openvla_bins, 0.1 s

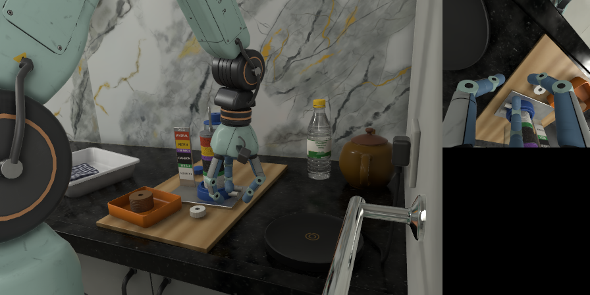R 22 94 715, -4 95 32, -93 -15 34, 45, tips 0 -31 147, 27 15 147, -26 15 146. Base. Camera 369, -7 -96 -28

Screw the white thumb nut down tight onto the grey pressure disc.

114 131 136 125 127 122 82 128 128 128 128 128 128 128 128 128 128 128 128
